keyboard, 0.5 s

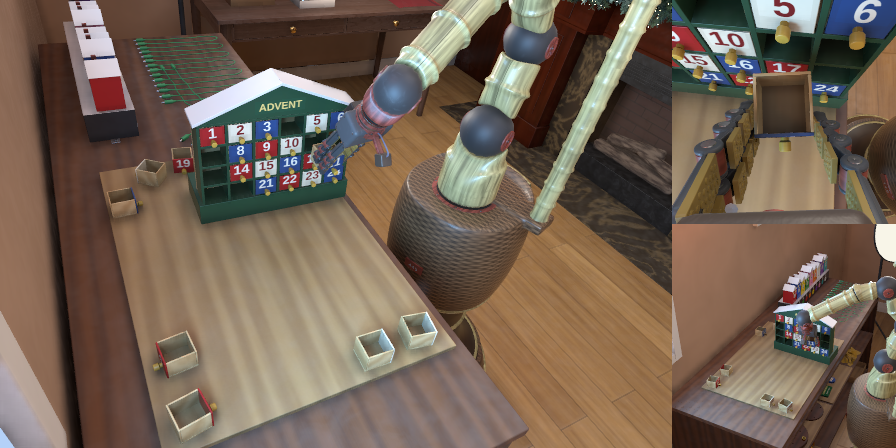R 57 580 891, -30 83 47, 84 0 55, 49. Camera 778, 7 65 76, 99 -11 0

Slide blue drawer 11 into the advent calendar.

> a5 r1 w10 x6
